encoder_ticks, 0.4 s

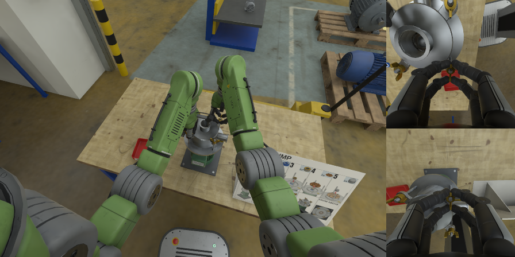R joints -15 17 50 43 122 144 -121, 583 -64 1033, 0 0 -100, -19 -98 0, 0, tips 19 -7 146, 18 8 146, -18 7 146, -18 -8 147. L joints -18 -9 73 49 118 151 123, 499 64 1033, 0 0 -100, -98 22 0, 0, tips 19 8 146, 18 -7 146, -18 -8 147, -18 7 146. Torso joints 815. Base. Head 6 56. Camera 106 7 1649, 56 5 -83, 10 -100 0
1877,2247,2622,2539,3441,3691,666,0,19,-7,146,18,8,146,-18,7,146,-18,-8,147,1845,1951,2882,2608,3386,3764,3444,0,19,8,146,18,-7,146,-18,-8,147,-18,7,146,815,0,0,2048,2111,2684

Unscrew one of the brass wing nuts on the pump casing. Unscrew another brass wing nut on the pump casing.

1877,2227,2698,2452,3488,3628,96,0,19,0,143,18,-7,139,-18,-6,140,-18,9,139,1849,1988,2784,2703,3300,3866,3976,0,19,-2,141,18,5,140,-18,8,138,-18,-6,140,816,0,0,2048,2111,2683
